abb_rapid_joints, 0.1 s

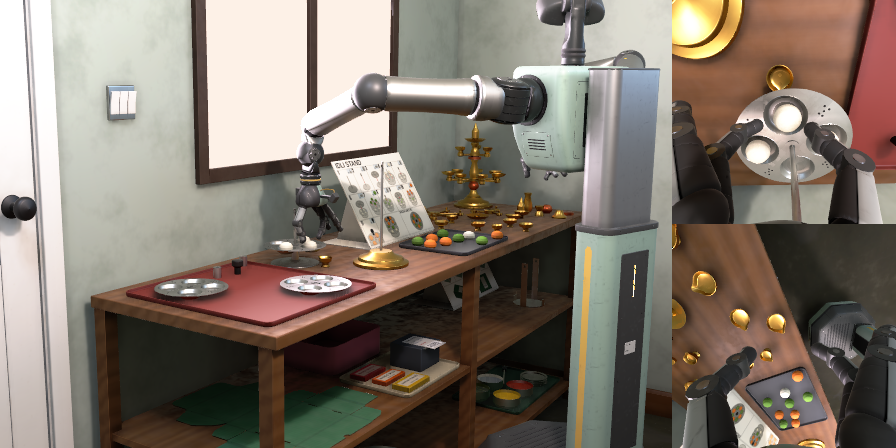R joints 126 60 -131 108 -77 14 -47, 486 -384 201, -1 0 -100, -100 0 1, 64, tips 0 -42 145, 23 99 132, 0 40 147, -23 99 132. L joints 103 67 -124 79 -69 10 24, 504 546 85, 1 -1 -100, -21 98 -2, 47, tips 0 33 145, 23 -99 132, 0 -32 146, -23 -99 132. Torso joints 735. Base. Camera -1433 1884 532, 79 -58 -17, -59 -81 0
T_ROB_R: MoveAbsJ [125.7,59.9,-130.6,107.5,-76.5,13.7,-47.0], vmax, fine, tool0;
T_ROB_R: g_MoveTo 64.1;
T_ROB_R: Set_thumb [0.0,-41.8,145.1];
T_ROB_R: Set_index [23.0,99.5,131.9];
T_ROB_R: Set_middle [0.0,40.0,146.8];
T_ROB_R: Set_ring [-23.0,99.5,131.9];
T_ROB_L: MoveAbsJ [103.4,67.2,-124.1,79.1,-68.7,9.7,24.2], vmax, fine, tool0;
T_ROB_L: g_MoveTo 47.0;
T_ROB_L: Set_thumb [0.0,32.9,144.9];
T_ROB_L: Set_index [23.0,-99.3,132.0];
T_ROB_L: Set_middle [0.0,-31.9,146.5];
T_ROB_L: Set_ring [-23.0,-98.7,132.2];
Set_torso [735.0];
Set_base [0.0,0.0,0.0];

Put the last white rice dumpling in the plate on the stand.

T_ROB_R: MoveAbsJ [125.6,59.9,-130.6,107.4,-76.5,13.7,-47.1], vmax, fine, tool0;
T_ROB_R: g_MoveTo 65.1;
T_ROB_R: Set_thumb [0.0,-42.6,145.1];
T_ROB_R: Set_index [23.0,103.4,128.0];
T_ROB_R: Set_middle [0.0,40.7,147.1];
T_ROB_R: Set_ring [-23.0,103.4,128.0];
T_ROB_L: MoveAbsJ [104.6,65.3,-122.4,82.8,-71.1,9.0,24.8], vmax, fine, tool0;
T_ROB_L: g_MoveTo 47.9;
T_ROB_L: Set_thumb [0.0,33.4,145.0];
T_ROB_L: Set_index [23.0,-101.9,129.8];
T_ROB_L: Set_middle [0.0,-32.3,146.4];
T_ROB_L: Set_ring [-23.0,-101.8,129.7];
Set_base [0.1,0.0,0.0];
